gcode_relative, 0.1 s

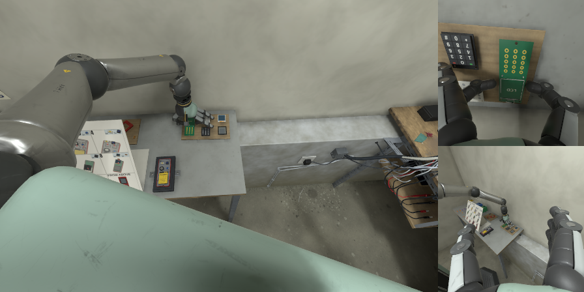R 400 -292 553, 42 90 -15, 91 -42 2, 126, tips 0 -75 145, 23 74 147, 0 74 147, -23 74 147. L 590 323 12, 1 -3 -100, -34 94 -3, 47, tips 0 34 129, 23 -100 131, 0 -31 131, -23 -103 129. Base. Head 19 60. Camera 118 21 752, 47 16 -87, 32 -95 0

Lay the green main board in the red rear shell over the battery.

T2 G91 G1 X0.0 Y0.0 Z0.0 A0.0 B0.0 C0.0 S45.0
T2 M100 (index) 0.0 1.9 1.9
T2 M100 (middle) 0.0 2.0 0.1
